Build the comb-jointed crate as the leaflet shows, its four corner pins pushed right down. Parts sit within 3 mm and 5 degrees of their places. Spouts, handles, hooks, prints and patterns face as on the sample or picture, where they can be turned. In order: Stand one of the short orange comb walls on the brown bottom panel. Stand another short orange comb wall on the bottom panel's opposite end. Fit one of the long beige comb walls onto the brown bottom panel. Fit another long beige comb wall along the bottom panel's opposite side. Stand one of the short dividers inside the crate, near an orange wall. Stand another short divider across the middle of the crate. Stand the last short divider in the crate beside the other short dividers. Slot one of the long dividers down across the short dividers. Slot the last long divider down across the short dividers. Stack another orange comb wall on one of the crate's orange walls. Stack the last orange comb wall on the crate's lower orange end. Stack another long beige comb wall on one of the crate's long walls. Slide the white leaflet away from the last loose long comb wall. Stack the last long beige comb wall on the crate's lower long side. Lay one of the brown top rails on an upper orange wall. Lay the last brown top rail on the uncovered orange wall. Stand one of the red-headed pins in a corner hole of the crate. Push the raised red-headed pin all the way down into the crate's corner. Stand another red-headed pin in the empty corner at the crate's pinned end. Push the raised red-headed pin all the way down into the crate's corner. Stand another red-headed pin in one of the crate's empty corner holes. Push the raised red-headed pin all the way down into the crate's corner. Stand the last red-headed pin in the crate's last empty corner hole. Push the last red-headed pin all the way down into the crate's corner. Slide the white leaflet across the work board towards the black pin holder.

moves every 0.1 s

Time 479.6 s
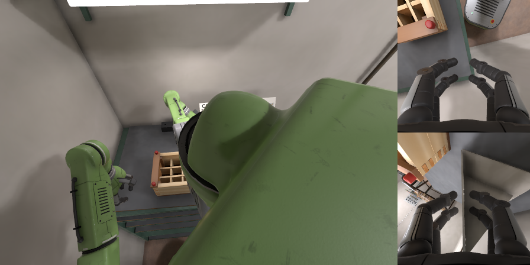C549 R513668397567569472486549586022t518481646i518519647m482519647r482481647e495607342 L432651308500600500482500402022t518519646i518481647m482481646r482518646e456611238 E436549

hold
R497496499 L501501498
R493492501
R489488503
R488485504
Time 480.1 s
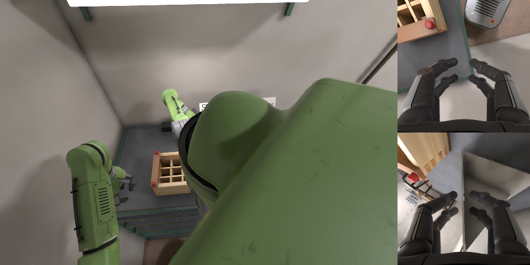C549 R510665398567569472486549586022t518481646i518519647m482519647r482481647e493605344 L432651308500600500482500402022t518519646i518481647m482481646r482518646e456612238 E436549

R489487503
R491489502
hold
R499496498
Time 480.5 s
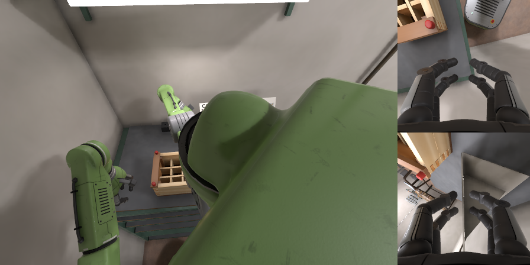C549 R507661400567569472486549586022t518481646i518519647m482519647r482481647e491601346 L432651308500600500482500402022t518519646i518481647m482481646r482518646e456612238 E436549

hold
hold
hold
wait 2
R501497498
